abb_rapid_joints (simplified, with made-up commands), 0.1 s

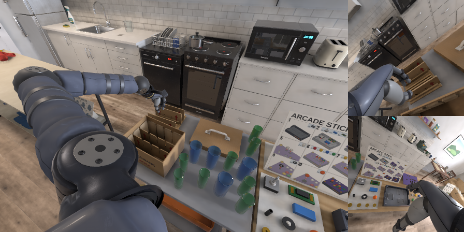R joints 108 57 -68 122 -95 100 -118, 451 -217 1270, 0 0 -100, 100 0 0, 96, tips 15 -12 123, 21 106 124, 4 106 125, -13 107 122, -28 104 102. L joints 71 104 -92 102 67 -38 40, 398 615 972, 0 -1 -100, -89 -46 1, 18, tips 15 -30 124, 24 -63 126, 6 -63 125, -10 -40 66, -21 -39 59. Torso joints 758. Base. Head 54 42. Camera 99 68 1477, 43 60 -67, 81 -58 0
T_ROB_R: MoveAbsJ [108.0,57.4,-67.7,122.2,-95.4,100.5,-117.7], v10, fine, tool0;
T_ROB_R: g_MoveTo 96.0;
T_ROB_R: Set_thumb [14.9,-12.0,123.1];
T_ROB_R: Set_index [21.1,105.7,124.2];
T_ROB_R: Set_middle [3.9,106.3,125.3];
T_ROB_R: Set_ring [-12.5,106.7,121.6];
T_ROB_R: Set_little [-28.1,104.4,102.2];
T_ROB_L: MoveAbsJ [71.2,104.3,-92.1,102.0,66.9,-37.6,39.8], v10, fine, tool0;
T_ROB_L: g_MoveTo 18.0;
T_ROB_L: Set_thumb [14.6,-30.1,124.3];
T_ROB_L: Set_index [24.0,-63.3,125.8];
T_ROB_L: Set_middle [6.2,-63.0,125.0];
T_ROB_L: Set_ring [-9.7,-40.3,66.2];
T_ROB_L: Set_little [-21.0,-39.4,59.5];
Set_torso [758.4];
Set_base [0.0,0.0,0.0];
Set_head [54.3,42.0];

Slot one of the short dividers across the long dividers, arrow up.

T_ROB_R: MoveAbsJ [108.0,57.6,-67.6,122.4,-95.3,100.5,-117.7], v20, fine, tool0;
T_ROB_L: MoveAbsJ [70.1,102.2,-94.3,100.0,63.2,-34.8,43.5], v200, fine, tool0;
T_ROB_L: g_MoveTo 18.6;
T_ROB_L: Set_thumb [14.6,-29.9,124.3];
T_ROB_L: Set_middle [6.2,-62.9,125.0];
T_ROB_L: Set_ring [-9.7,-40.3,65.9];
T_ROB_L: Set_little [-21.6,-39.5,58.9];
Set_head [54.2,42.0];
